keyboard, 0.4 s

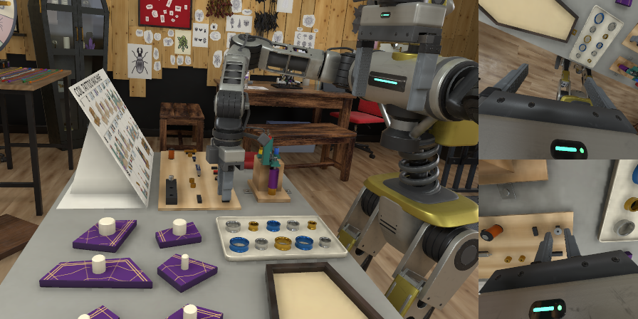R -10 351 846, 0 100 0, 34 0 -94, 24. L 217 64 565, 0 100 0, -35 0 94, 110. Base. Camera 383, 2 30 95, 100 -7 0

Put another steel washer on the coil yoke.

R> f5 x24
